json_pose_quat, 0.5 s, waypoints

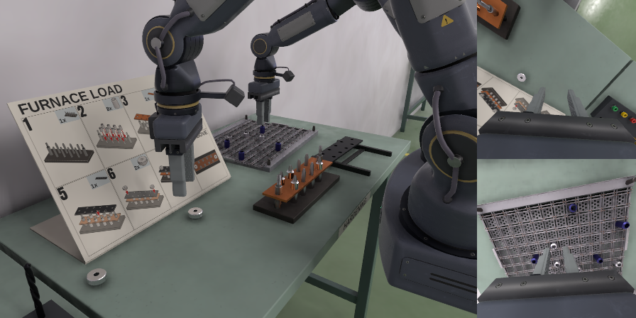R 604 -283 81, 0 1 -100, 9 100 1, 25. L 459 291 146, 0 0 -100, -40 92 0, 44. Base. Camera 100 716 418, 47 -79 -39, -86 -51 -1
{"right": {"position": [0.604, -0.283, 0.081], "rotation": [0.002, -0.046, -0.999, -0.003], "gripper": 0.025}, "left": {"position": [0.459, 0.291, 0.146], "rotation": [0.000, 0.203, -0.979, 0.002], "gripper": 0.044}, "base": [0.000, 0.000, 0.000]}

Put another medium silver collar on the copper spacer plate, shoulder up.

{"right": {"position": [0.612, -0.293, 0.056], "rotation": [-0.001, -0.046, -0.999, -0.001]}, "left": {"position": [0.460, 0.291, 0.146], "rotation": [0.001, 0.203, -0.979, 0.002]}}
